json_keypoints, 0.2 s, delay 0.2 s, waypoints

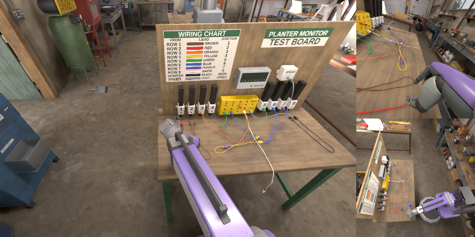R 580 -38 970, 30 -17 -94, -50 -87 0, 14, tips 15 25 122, 15 71 123, 6 36 87, -8 32 78, -18 32 70. Base. Camera 38 155 1692, 73 -14 -67, -19 -98 0
{"arm": {"points": [544.7, -17.6, 1083.1, 588.6, -23.7, 970.3, 571.8, -53.0, 970.4], "thumb": [15.1, 24.6, 121.8], "index": [15.0, 70.6, 123.1], "middle": [6.1, 36.3, 87.0], "ring": [-8.3, 31.9, 77.8], "little": [-18.3, 32.3, 70.2]}, "base": [0.0, 0.0, 0.000]}

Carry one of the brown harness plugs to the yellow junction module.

{"arm": {"points": [566.9, -24.3, 1083.5, 611.5, -29.9, 970.9, 594.4, -60.2, 971.0], "thumb": [14.9, 24.7, 121.3], "index": [15.3, 71.5, 123.0], "middle": [5.9, 36.2, 86.1], "ring": [-8.3, 31.8, 77.5], "little": [-18.2, 32.4, 70.7]}, "base": [0.2, 0.5, 0.000]}
